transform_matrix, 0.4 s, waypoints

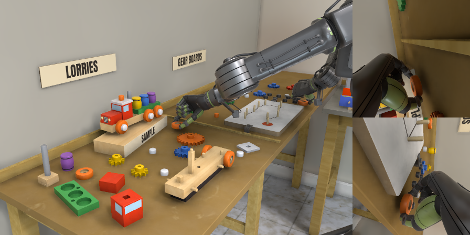R 276 -369 826, 3 -72 -70, 100 4 0, 26, tips 15 18 124, 15 74 125, 6 44 70, -10 41 62, -21 40 56. L 578 171 826, 42 67 -62, -84 54 0, 25, tips 15 -19 124, 15 -73 125, 6 -44 71, -10 -40 63, -21 -40 56. Base. Camera -32 1103 1244, 52 -78 -34, -83 -56 1
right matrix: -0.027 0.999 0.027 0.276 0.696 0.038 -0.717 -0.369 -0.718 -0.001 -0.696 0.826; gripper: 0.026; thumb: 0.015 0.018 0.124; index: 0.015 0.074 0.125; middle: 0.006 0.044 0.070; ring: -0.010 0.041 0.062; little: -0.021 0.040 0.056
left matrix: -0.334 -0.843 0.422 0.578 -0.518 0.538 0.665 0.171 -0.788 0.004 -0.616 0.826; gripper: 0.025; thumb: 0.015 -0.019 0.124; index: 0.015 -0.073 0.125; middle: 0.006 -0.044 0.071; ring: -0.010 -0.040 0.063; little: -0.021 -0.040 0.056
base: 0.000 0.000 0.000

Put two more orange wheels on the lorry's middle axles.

right matrix: -0.096 0.995 0.037 0.307 0.753 0.097 -0.650 -0.322 -0.651 -0.035 -0.759 0.877; gripper: 0.011; thumb: 0.015 0.030 0.122; index: 0.016 0.062 0.123; middle: 0.006 0.044 0.065; ring: -0.010 0.042 0.058; little: -0.021 0.041 0.053
left matrix: -0.313 -0.940 0.136 0.563 -0.713 0.327 0.620 0.170 -0.627 0.097 -0.773 0.861; gripper: 0.010; thumb: 0.015 -0.030 0.122; index: 0.016 -0.062 0.123; middle: 0.006 -0.044 0.067; ring: -0.010 -0.040 0.059; little: -0.021 -0.040 0.053
